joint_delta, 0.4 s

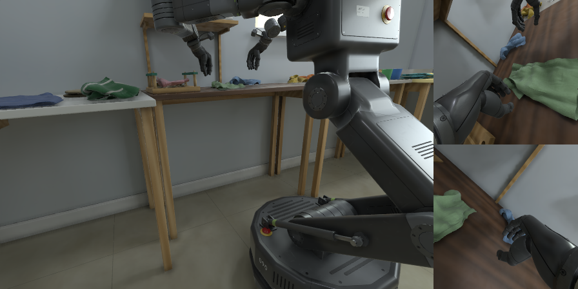R joints 124 27 -122 95 -113 49 -104, 625 -96 887, 10 1 -99, 99 11 10, 37, tips 15 21 124, 21 73 125, 4 73 125, -13 74 122, -27 75 110. L joints 95 48 -85 81 103 -48 -22, 630 192 865, 9 -12 -99, -64 75 -15, 20, tips 15 -28 125, 21 -63 126, 4 -64 125, -12 -65 122, -28 -67 109. Torso joints 184. Base. Camera -452 625 848, 87 -38 -32, -41 -91 -3

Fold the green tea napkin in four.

R453404532372591486391500t500500500i500500500m500500500r500500500l500500500 L462500529479546508407483t500492500i500511500m500509500r500508500l501508500 B500500500
